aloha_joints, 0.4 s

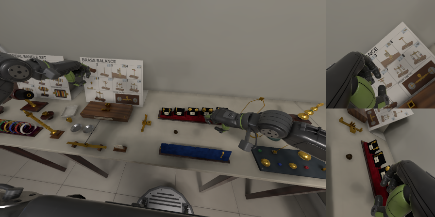R joints 61 74 -69 131 65 -43 8, 416 -189 119, 24 5 -97, 60 78 18, 11, tips 17 28 106, 18 64 108, 6 43 74, -10 40 66, -21 39 60. L joints 19 80 2 109 78 -55 11, 502 412 270, 37 -7 -93, -91 17 -37, 6, tips 18 -32 106, 18 -63 108, 6 -43 74, -10 -40 66, -22 -40 59. Torso joints 444. Base. Camera 101 9 553, 68 8 -73, 11 -99 0
[0.339, 1.400, 0.028, 1.904, 1.358, -0.956, 0.192, 0.06, 0.018, -0.032, 0.106, 0.018, -0.063, 0.108, 0.006, -0.043, 0.074, -0.010, -0.040, 0.066, -0.022, -0.040, 0.059, 1.065, 1.293, -1.208, 2.287, 1.132, -0.747, 0.131, 0.11, 0.017, 0.028, 0.106, 0.018, 0.064, 0.108, 0.006, 0.043, 0.074, -0.010, 0.040, 0.066, -0.021, 0.039, 0.060, 0.444, 0.000, 0.000, 0.000]

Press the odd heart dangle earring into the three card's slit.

[0.341, 1.400, 0.026, 1.904, 1.357, -0.957, 0.192, 0.06, 0.017, -0.032, 0.106, 0.018, -0.062, 0.108, 0.006, -0.043, 0.073, -0.010, -0.040, 0.065, -0.021, -0.039, 0.058, 1.040, 1.450, -1.243, 2.326, 1.460, -0.651, -0.445, 0.09, 0.018, 0.030, 0.107, 0.018, 0.064, 0.108, 0.006, 0.043, 0.075, -0.010, 0.040, 0.067, -0.021, 0.040, 0.060, 0.444, 0.000, 0.000, 0.000]
